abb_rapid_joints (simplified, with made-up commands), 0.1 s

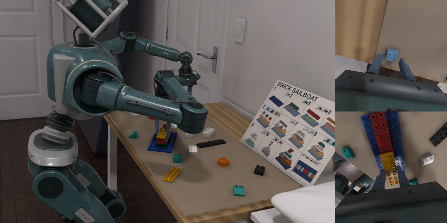R joints 78 30 -81 127 -96 99 29, 316 -70 81, 0 0 -100, 92 -40 0, 31. L joints 102 50 -116 72 -78 76 -59, 546 377 61, 1 0 -100, -98 -21 -1, 46. Torso joints 324. Base. Camera -66 -1416 650, 27 91 -33, 96 -27 5
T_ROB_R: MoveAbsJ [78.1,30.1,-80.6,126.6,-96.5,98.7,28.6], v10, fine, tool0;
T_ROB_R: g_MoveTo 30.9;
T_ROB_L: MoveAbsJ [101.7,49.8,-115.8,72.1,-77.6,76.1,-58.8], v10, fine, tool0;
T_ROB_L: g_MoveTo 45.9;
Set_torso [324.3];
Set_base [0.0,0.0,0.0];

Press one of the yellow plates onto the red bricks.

T_ROB_R: MoveAbsJ [77.4,30.3,-81.2,126.9,-97.5,98.3,29.1], v40, fine, tool0;
T_ROB_R: g_MoveTo 20.9;
